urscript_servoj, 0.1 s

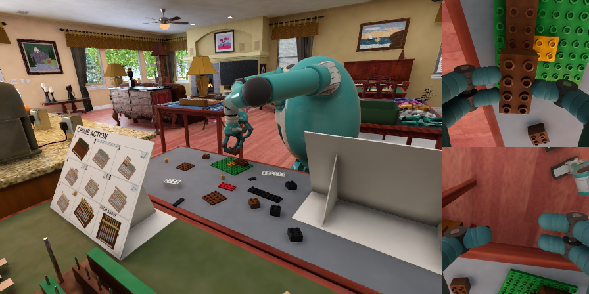R joints 81 39 -76 117 77 -87 -67, 341 -39 72, 1 0 -100, -95 32 -1, 42, tips 0 -30 130, 12 29 131, -12 29 130. L joints 80 57 -80 118 -99 77 126, 377 147 61, -1 -1 -100, 67 74 -2, 26, tips 0 23 129, 12 -20 130, -12 -21 130. Torso joints 480. Base. Camera 350 1147 436, 8 -94 -33, -100 -7 -4
servoj([1.4167, 0.6750, -1.3256, 2.0386, 1.3421, -1.5145, -1.1697]) # right
rq_move(170) # right
set_thumb([0.000, -0.030, 0.130]) # right
set_index([0.012, 0.029, 0.131]) # right
set_middle([-0.012, 0.029, 0.130]) # right
servoj([1.3959, 0.9996, -1.4013, 2.0517, -1.7309, 1.3472, 2.1985]) # left
rq_move(202) # left
set_thumb([0.000, 0.023, 0.129]) # left
set_index([0.012, -0.020, 0.130]) # left
set_middle([-0.012, -0.021, 0.130]) # left
set_torso([0.480])
set_base([0.000, 0.000, 0.0000])

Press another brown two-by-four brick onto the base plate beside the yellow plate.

servoj([1.4168, 0.6733, -1.3254, 2.0375, 1.3424, -1.5144, -1.1692]) # right
set_index([0.012, 0.028, 0.131]) # right
set_middle([-0.012, 0.028, 0.131]) # right
servoj([1.3857, 0.9775, -1.4095, 2.0318, -1.7476, 1.3406, 2.1931]) # left
rq_move(232) # left
set_thumb([0.000, 0.014, 0.125]) # left
set_index([0.012, -0.012, 0.127]) # left
set_middle([-0.012, -0.014, 0.127]) # left
set_base([0.000, 0.000, 0.0003])
